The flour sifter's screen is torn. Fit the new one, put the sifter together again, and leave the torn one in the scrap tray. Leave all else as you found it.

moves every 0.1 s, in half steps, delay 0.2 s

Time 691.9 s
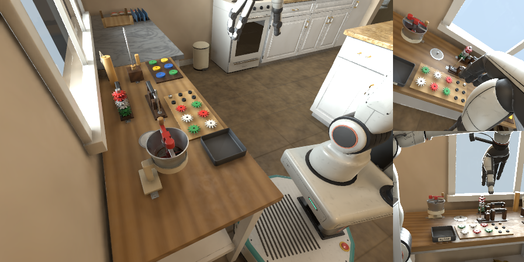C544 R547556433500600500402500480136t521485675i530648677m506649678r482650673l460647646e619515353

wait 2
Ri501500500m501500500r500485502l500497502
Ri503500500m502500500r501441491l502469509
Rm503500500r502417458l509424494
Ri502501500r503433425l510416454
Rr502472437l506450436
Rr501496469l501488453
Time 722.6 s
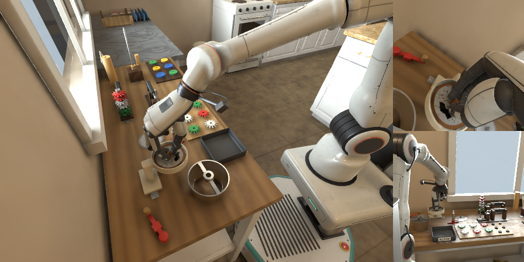C544 R472616345499600500408500461001t521554676i534578678m509574677r486557590l470556581e598517356

R522452511500490500500r500501496l500501497
R551468529500486500500t501509497i498493498r500501496l500501497
R578492542501484498500t501511497m500497499r500501497l500501497
R592506550500484497500t502512496i498492497m500496498r499501497
R596514553500486497500t502513496i498491496r499502498l500501498
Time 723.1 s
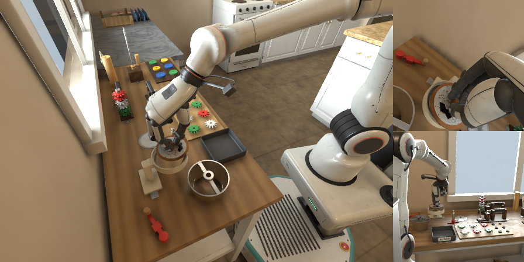C544 R477607348499600500411499455001t521554676i534578678m509574677r486558583l470558575e604516356

R594518552500484497500
R594520552500482497500i498491497r500502499
R591524549500484497500
R589534548501484496500
R572548540501486496500
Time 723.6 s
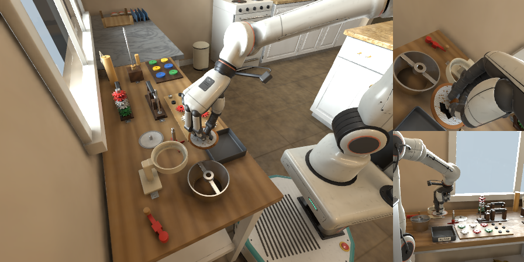C544 R502611362498600500418498442000t521555676i534578678m509574677r486560580l469559572e620515354

R553558530501490496500
R529550515
R514536505t502510497m500498500
R503518502t502512496m500497499
Rt502508498i498492497m500499500
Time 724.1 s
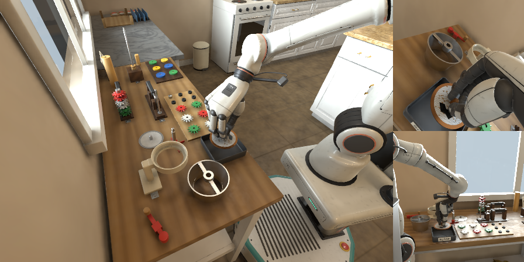C544 R519623371499600500425499434000t521555676i534578678m509573677r486561579l469559572e623515352

hold
hold
R500502503497498500500
R498510506494498501500
R497528508496500499500
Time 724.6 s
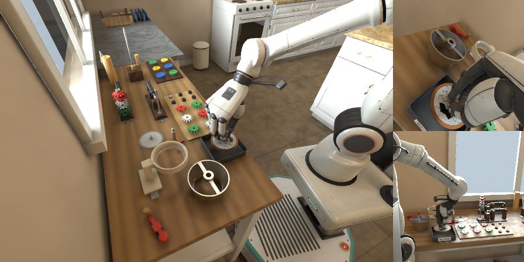C544 R519625371500600500425500434000t521554676i534578678m509574677r486561579l469559572e622515352

R498542506496502499500
R500542503t502510497
R501536498t502511496i497491497m500498499
R501528498t502513496m500497499
R502518501i497490496
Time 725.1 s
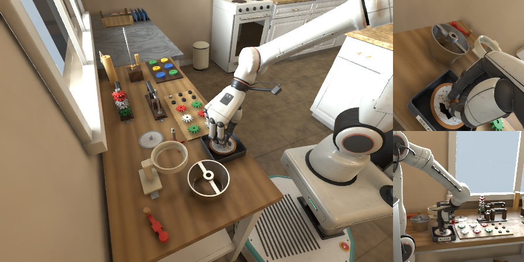C544 R519633373500600496425497434000t521554676i534578678m509574677r486561579l469559572e615515356

R502508501t502513496i498489496
Rt502509498i498491497m500499500
Rt502510497i498490497
Rt502512496i497489496m499498499
Rt501510497i498492497
Rt501503499i499497499m500499500
